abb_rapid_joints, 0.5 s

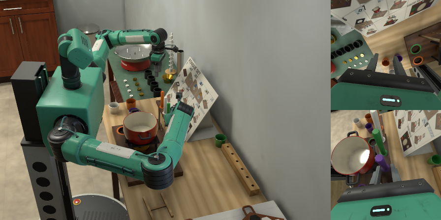R joints 98 29 -95 109 -61 53 144, 470 65 222, -21 61 -77, 95 31 -1, 28. L joints 127 92 -107 124 101 -107 19, 382 474 253, 0 -1 -100, -25 -97 1, 44. Torso joints 571. Base. Camera 478 -1348 1309, -2 81 -58, 100 4 2
T_ROB_R: MoveAbsJ [98.0,28.7,-94.6,109.3,-61.1,52.7,143.8], vmax, fine, tool0;
T_ROB_R: g_MoveTo 28.3;
T_ROB_L: MoveAbsJ [127.0,92.5,-106.7,124.1,100.7,-107.5,18.7], vmax, fine, tool0;
T_ROB_L: g_MoveTo 43.9;
Set_torso [571.4];
Set_base [0.0,0.0,0.0];

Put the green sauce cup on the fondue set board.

T_ROB_R: MoveAbsJ [98.4,28.7,-95.5,109.4,-60.7,52.0,143.3], vmax, fine, tool0;
T_ROB_L: MoveAbsJ [127.7,92.8,-107.8,124.2,100.3,-107.2,18.6], vmax, fine, tool0;
Set_torso [600.2];
Set_base [0.2,0.0,0.0];
